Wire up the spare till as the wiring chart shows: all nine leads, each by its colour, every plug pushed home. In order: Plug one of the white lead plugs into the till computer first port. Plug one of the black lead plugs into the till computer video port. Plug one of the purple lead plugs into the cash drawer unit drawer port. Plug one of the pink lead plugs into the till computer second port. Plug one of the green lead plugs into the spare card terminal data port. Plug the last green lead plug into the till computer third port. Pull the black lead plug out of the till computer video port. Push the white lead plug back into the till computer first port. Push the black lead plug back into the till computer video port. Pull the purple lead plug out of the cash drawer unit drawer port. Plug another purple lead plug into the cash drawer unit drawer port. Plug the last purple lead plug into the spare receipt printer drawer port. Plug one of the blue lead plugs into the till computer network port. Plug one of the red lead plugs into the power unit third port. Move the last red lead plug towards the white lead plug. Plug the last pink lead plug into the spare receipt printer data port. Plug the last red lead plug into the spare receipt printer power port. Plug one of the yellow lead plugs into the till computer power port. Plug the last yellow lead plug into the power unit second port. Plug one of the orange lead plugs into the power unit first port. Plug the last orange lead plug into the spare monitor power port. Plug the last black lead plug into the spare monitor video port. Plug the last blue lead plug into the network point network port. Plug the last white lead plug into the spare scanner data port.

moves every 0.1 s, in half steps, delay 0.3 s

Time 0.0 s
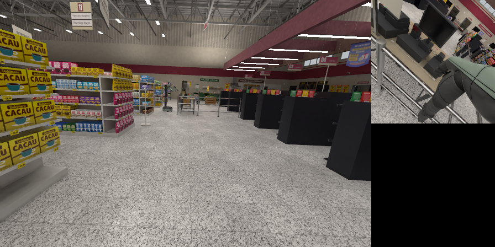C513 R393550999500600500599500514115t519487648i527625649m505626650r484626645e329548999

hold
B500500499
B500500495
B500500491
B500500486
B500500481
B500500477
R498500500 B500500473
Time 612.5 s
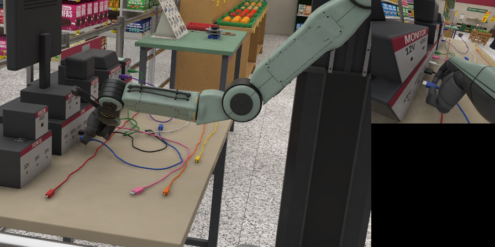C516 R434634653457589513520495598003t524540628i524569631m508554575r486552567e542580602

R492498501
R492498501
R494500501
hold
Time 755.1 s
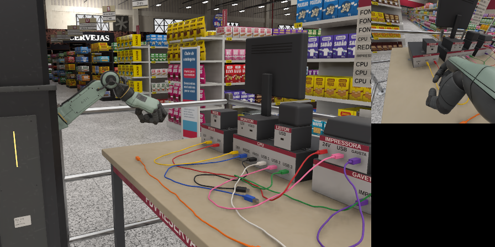C510 R462565612513589544598496479009t522537629i524576630m508552590r487548580e353561565

hold
hold
B494500500
B482500500
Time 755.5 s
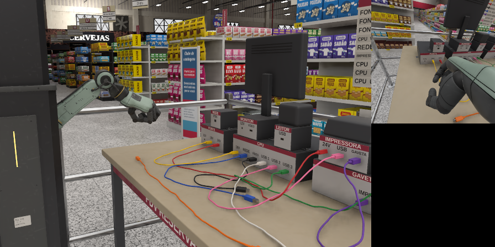C510 R456565612508588546599496489009t522537629i524576630m508552590r487548580e350561564

B469500500
B459500501
B452500501
B449500501
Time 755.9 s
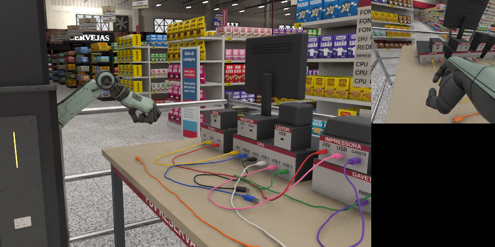C510 R457565610508588546599496489009t522537629i524576630m508552590r487548580e352561561

B451500501
B456500500
B465500500
B477500500
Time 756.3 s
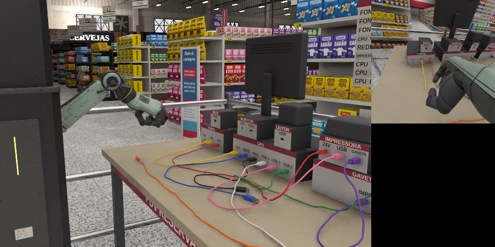C510 R467565591508588546599497489009t522537629i524576630m508552590r487548580e361561542

B490500500
hold
hold
hold
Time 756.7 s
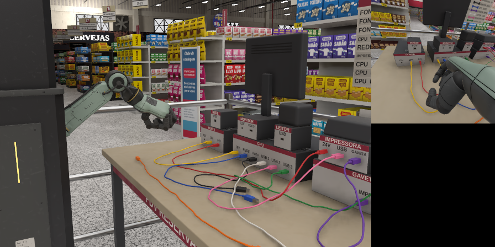C510 R474565576508588547599497489009t522537629i524576630m508552590r487548580e368561528

hold
R473514494500486500500
R444530493500470500500
R436538493501464501500
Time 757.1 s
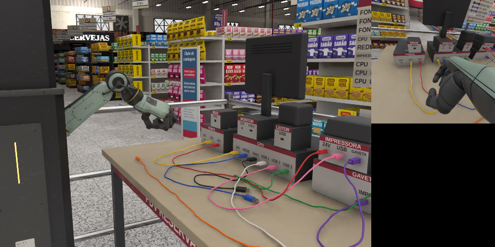C510 R474565577508588546599497489009t522537629i524576630m508552590r487548580e368561528

R442542493500466503500
R452552494500466503500
R462558495500466503500
R473562497500472503500
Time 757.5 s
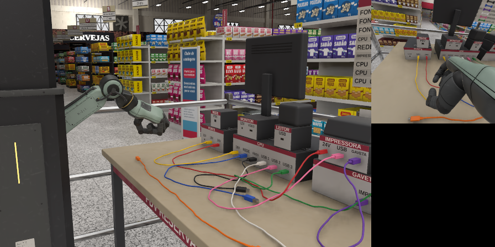C510 R464570575499588547600497507009t522537629i524576630m508552590r487548580e360562525

R483558498501480501500
R493534499500488500500
R499512499
hold
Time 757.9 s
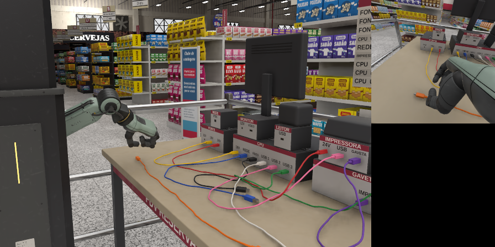C510 R455583574486588545595499531009t522537629i524576630m508552590r487548580e354562525

hold
hold
hold
R500498500
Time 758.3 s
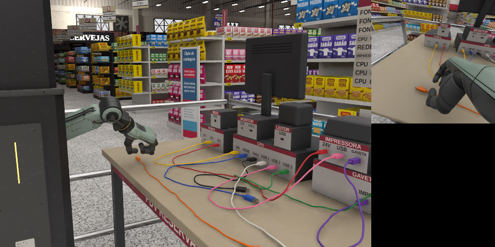C510 R454588574484588544593499536009t522537629i524576630m508552590r487548580e354562525

R499496499
R499498499
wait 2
R494510516500504500500
R486520530500506500500
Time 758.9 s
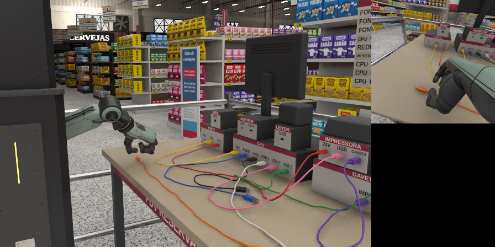C510 R453587574484588544593499536009t522537629i524576630m508552590r487548580e354562525

R484528529500508500500
R488532522501508499500
R494530513
R496526507500504500500
